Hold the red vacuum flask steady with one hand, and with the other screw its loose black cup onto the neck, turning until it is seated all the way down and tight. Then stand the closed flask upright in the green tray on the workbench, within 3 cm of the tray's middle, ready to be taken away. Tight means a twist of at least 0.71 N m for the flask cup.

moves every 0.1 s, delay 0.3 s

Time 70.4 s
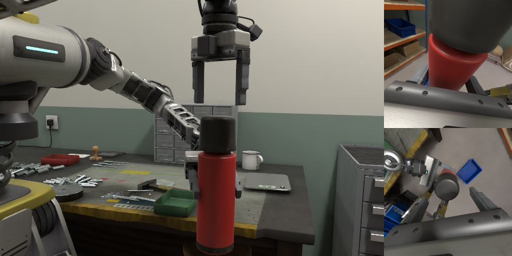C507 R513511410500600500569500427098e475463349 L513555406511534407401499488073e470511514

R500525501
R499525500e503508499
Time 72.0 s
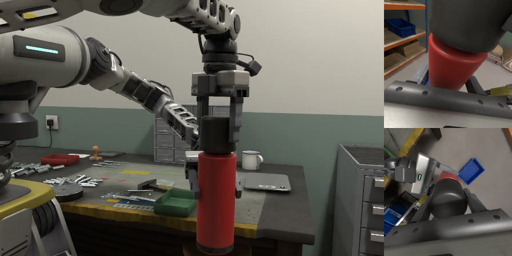C507 R513528411499600499569500427072e478470349 L514555406511534407401499488073e470511514

R500501500499543499500
R500501500499550499500
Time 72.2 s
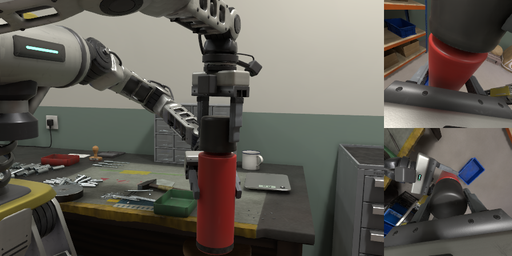C507 R513528411499600499567500426072e478470349 L514555406511534407401499488073e470511514

R500501500500553499500
R500501500500553499500
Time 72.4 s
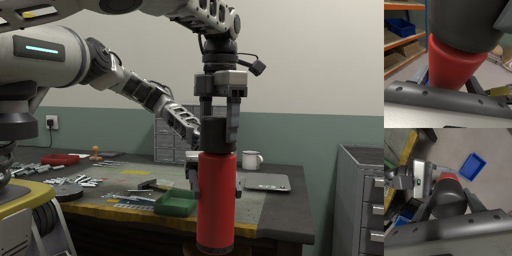C507 R513528411499600499548500412072e478470349 L514555406511534407401499488073e470511514

R500501500499552499500e497491503
R500501500499553499500
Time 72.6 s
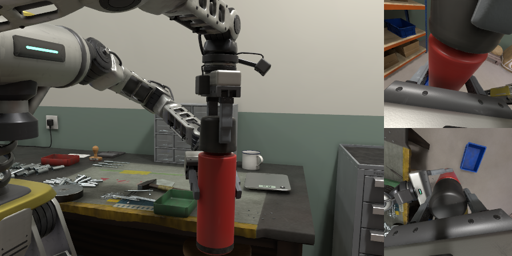C507 R513529411499600499513499401072e477469350 L513555406511534407401499488073e470511514

R500501500499553498500
R500501500499553498500
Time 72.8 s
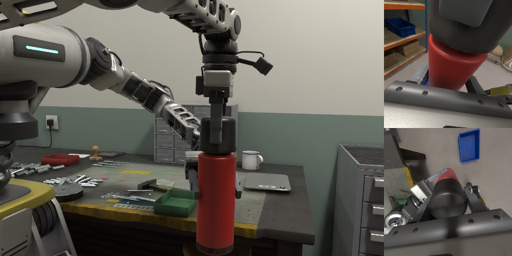C507 R513529411499600499473499404072e477468350 L513555406511535407401499488073e470511514

R500501500500553499500
R500501500500553499500e496490504
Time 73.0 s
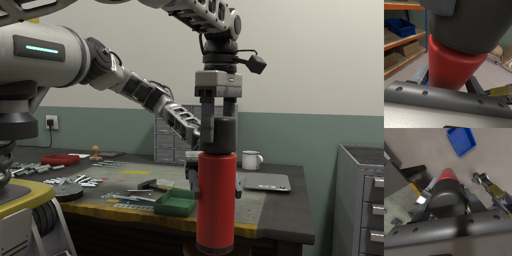C507 R513529411499600499438498422072e476466351 L513555406511534407401499488073e470511514

R500501500499553498500
R500501500499553498500
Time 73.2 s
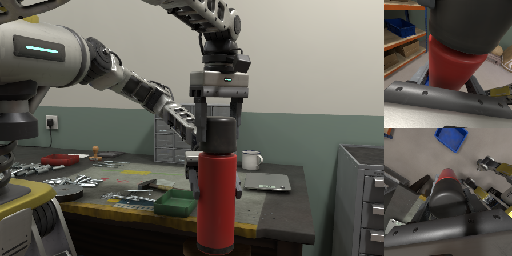C507 R513529411499600499412498452072e476464351 L514555406511534407401499488073e470511514

R500502500499553499500
R500501500499553499500
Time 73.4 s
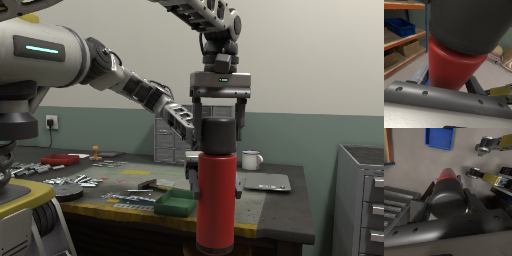C507 R513529411499600499400498491072e475462352 L514555406511535407401499488073e470511514

R500501500499552499500
R500501500500552498500 L500497500500500499500
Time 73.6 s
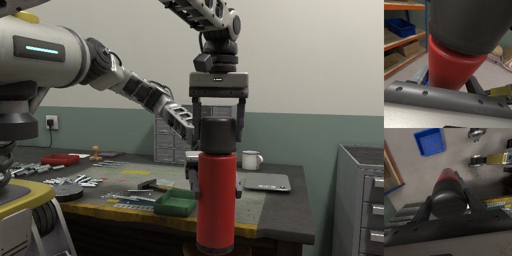C507 R513529411499600499408499540072e474460353 L514555406511534407401499488073e470511514

R500502499500553499500e498496502
R500502500499553499500e500501501
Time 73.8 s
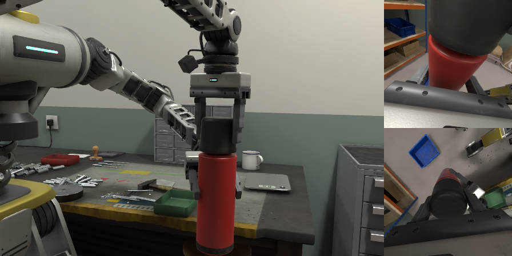C507 R513529411499600499424500565072e473459354 L514555406511534407401499488073e470511514

R500501500499553499500
R499502500499553499500e501502499
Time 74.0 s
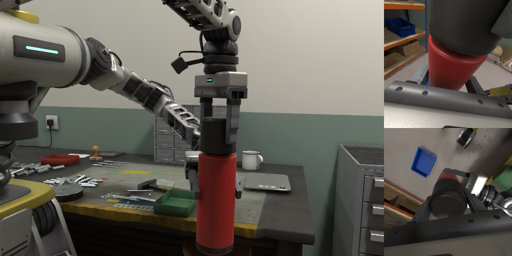C507 R513529411499600499455500589072e472457355 L514555406511535407401499488073e470511514

R499502500500553499500 L499497501
R500502500500553499500e502503498
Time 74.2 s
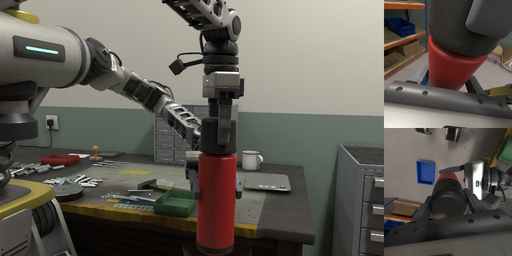C507 R513529411499600499504501600072e472456355 L514555406511535407401499488073e470511514

R500501500499553499500
R500502500499553499500e501503500
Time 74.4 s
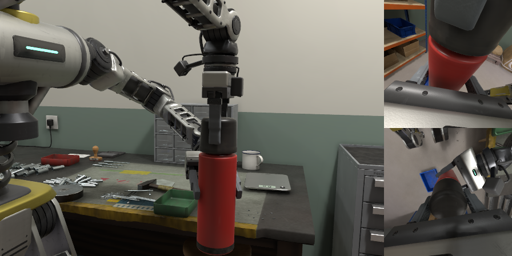C507 R513529411499600499533501594072e472457355 L514555406511535407401499488073e470511514

R500502500500553499500
R500502499500548499500
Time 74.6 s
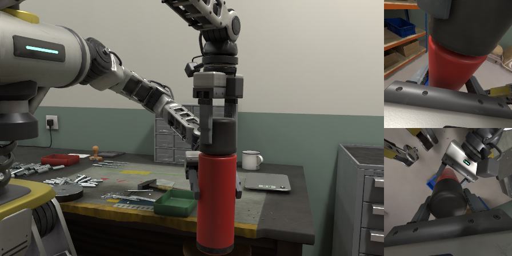C507 R513529411499600499575501567072e472457355 L514555406511535407401499488073e470511514

R500501500500528499500
R500502500500509500500
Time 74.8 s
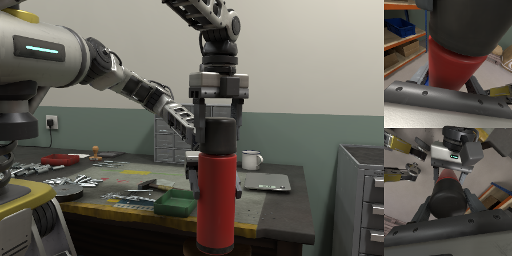C507 R513529411499600499591501541072e472457355 L514555406511534407401499488073e470511514

R500502500
hold
